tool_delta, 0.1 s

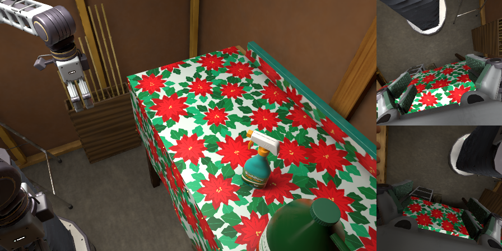R -275 564 196, 0 100 0, -44 0 90, 112. L -320 584 636, 0 100 0, -44 0 90, 112. Camera 817, 1 75 66, 100 -1 0

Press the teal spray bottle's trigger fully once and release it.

R489501501495500505500 L500500500
